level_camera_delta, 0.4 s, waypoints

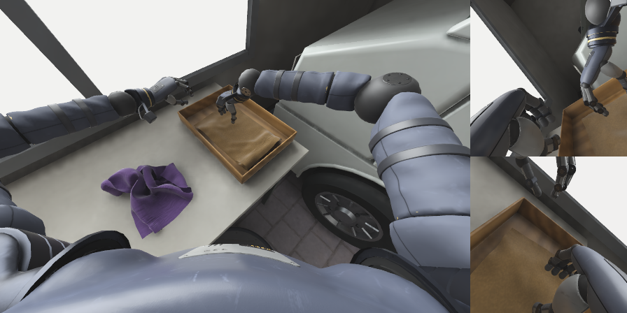R -32 473 498, 1 100 -1, -65 1 76, 54, tips 15 12 125, 21 81 126, 4 81 126, -12 82 122, -27 84 109. L -187 398 521, 45 77 46, -53 64 -55, 20, tips 15 -29 124, 21 -64 125, 4 -65 125, -13 -64 122, -28 -67 109. Base. Head 3 58. Camera 535, 0 85 53, 100 0 0

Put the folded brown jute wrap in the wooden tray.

R501541501500499500501t500500500i500500500m500500500r500500500l500500500 L500500500500500500501t500500501i500500500m500500500r500500500l500499500 B500500500 E499500
